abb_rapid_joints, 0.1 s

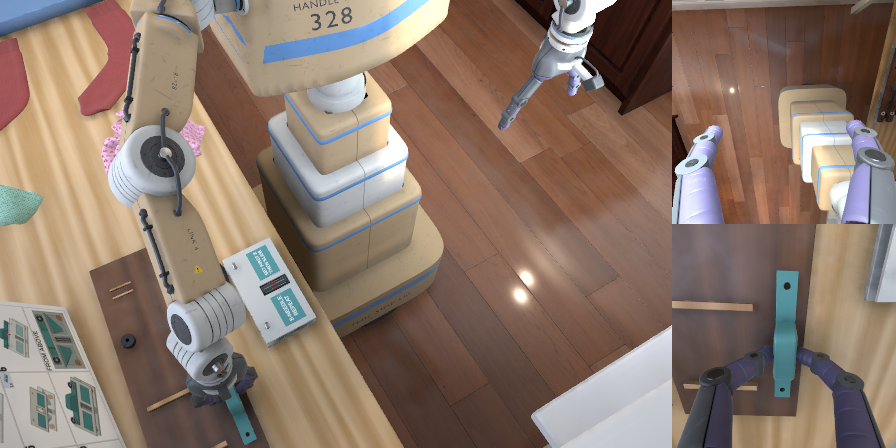R joints 87 35 -122 42 -62 22 16, 471 -476 761, 0 0 -100, 5 100 0, 19, tips 0 -18 146, 0 18 147. L joints 128 25 -115 115 -69 26 -93, 357 200 972, 0 0 -100, 0 -100 0, 126, tips 0 75 146, 0 -74 147. Torso joints 461. Base. Camera 797 -446 1778, -44 24 -86, 50 87 -1
T_ROB_R: MoveAbsJ [87.1,35.4,-121.9,41.7,-62.1,22.4,16.2], vmax, fine, tool0;
T_ROB_R: g_MoveTo 19.2;
T_ROB_R: Set_thumb [0.0,-17.5,146.4];
T_ROB_R: Set_index [0.0,18.3,147.1];
T_ROB_L: MoveAbsJ [127.7,25.1,-115.1,114.7,-68.5,25.5,-92.7], vmax, fine, tool0;
T_ROB_L: g_MoveTo 126.1;
T_ROB_L: Set_thumb [0.0,74.6,146.0];
T_ROB_L: Set_index [0.0,-74.0,146.6];
Set_torso [461.0];
Set_base [0.0,0.0,0.0];

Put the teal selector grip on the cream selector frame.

T_ROB_R: g_MoveTo 1.8;
T_ROB_R: Set_thumb [0.0,-2.5,139.4];
T_ROB_R: Set_index [0.0,-4.7,136.1];
